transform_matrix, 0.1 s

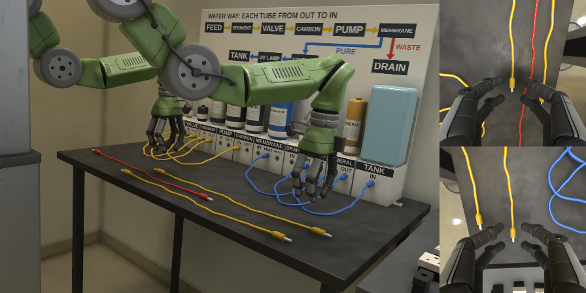R 423 -368 92, 1 3 -100, 100 -2 1, 28, tips 19 -22 147, 18 22 147, -18 22 146, -18 -22 147. L 422 115 92, 1 -3 -100, -100 0 -1, 27, tips 19 22 147, 18 -22 147, -18 -22 147, -18 22 147. Base. Camera -336 -730 351, 75 63 -21, 66 -75 9
right matrix: 0.019 1.000 0.010 0.423 0.999 -0.020 0.031 -0.368 0.031 0.009 -0.999 0.092; gripper: 0.028; thumb: 0.019 -0.022 0.147; index: 0.018 0.022 0.147; middle: -0.018 0.022 0.146; ring: -0.018 -0.022 0.147
left matrix: 0.001 -1.000 0.008 0.422 -1.000 -0.001 -0.027 0.115 0.028 -0.008 -1.000 0.092; gripper: 0.027; thumb: 0.019 0.022 0.147; index: 0.018 -0.022 0.147; middle: -0.018 -0.022 0.147; ring: -0.018 0.022 0.147
base: 0.000 0.000 0.000

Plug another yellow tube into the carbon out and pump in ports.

right matrix: 0.019 1.000 0.008 0.425 0.999 -0.020 0.033 -0.369 0.033 0.008 -0.999 0.091; middle: -0.018 0.023 0.147; ring: -0.018 -0.023 0.147
left matrix: 0.001 -1.000 0.005 0.424 -1.000 -0.001 -0.025 0.114 0.025 -0.005 -1.000 0.091; gripper: 0.028; index: 0.018 -0.023 0.147; ring: -0.018 0.023 0.147
base: -0.002 0.001 0.001
